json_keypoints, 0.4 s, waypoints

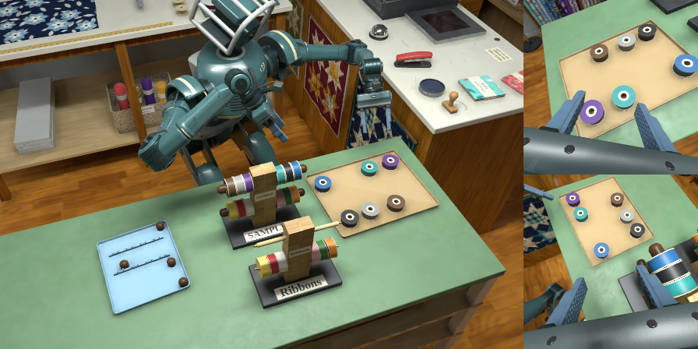R 409 -129 274, 46 39 -80, 78 -61 15, 69. L 523 216 146, 60 -46 -66, -77 -55 -32, 69. Base. Camera 1153 -898 1219, -50 47 -73, 68 73 -1
{"right": {"points": [353.8, -175.1, 369.7, 374.8, -101.4, 267.3, 443.6, -155.7, 280.7]}, "left": {"points": [451.5, 271.4, 225.1, 488.7, 191.9, 132.1, 557.2, 240.6, 160.0]}, "base": [0.0, 0.0, 0.000]}

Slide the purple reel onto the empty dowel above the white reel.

{"right": {"points": [354.2, -175.8, 369.8, 375.4, -102.0, 267.5, 444.1, -156.3, 280.9]}, "left": {"points": [451.5, 271.2, 225.1, 488.6, 191.7, 132.0, 557.2, 240.3, 160.0]}, "base": [-3.2, -11.3, 0.099]}
